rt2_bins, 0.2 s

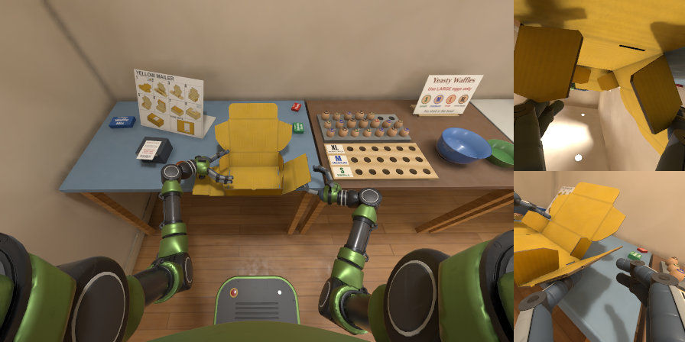R 550 -230 905, 84 52 -15, 53 -76 36, 48, tips 0 -33 145, 12 32 147, -12 32 147. L 589 118 900, 6 -96 -26, 99 8 -6, 126, tips 0 99 130, 12 -64 147, -12 -59 147. Base. Camera 105 -1 1574, 57 0 -82, 0 -100 0

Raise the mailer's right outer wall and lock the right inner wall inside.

0 128 128 128 128 128 128 158 128 128 128 128 128 128 128 128 128 127 128 128 128 128 128 0 128 130 126 128 133 128 128 134 128 128 128 128
